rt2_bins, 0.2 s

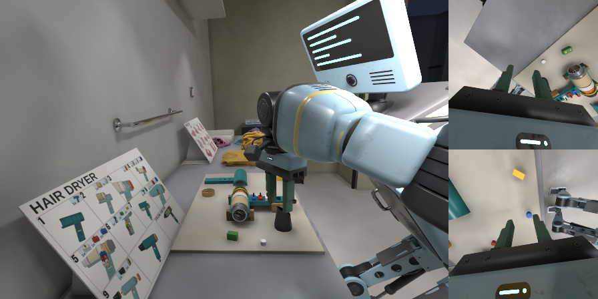R 408 -215 91, 0 1 -100, -99 -14 0, 40. L 427 270 184, -1 -1 -100, 64 -77 0, 41. Base. Camera 441 748 424, 21 -95 -23, -98 -21 -5

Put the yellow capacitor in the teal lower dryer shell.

0 128 103 121 128 128 76 163 128 128 128 128 128 128 160 128 128 128
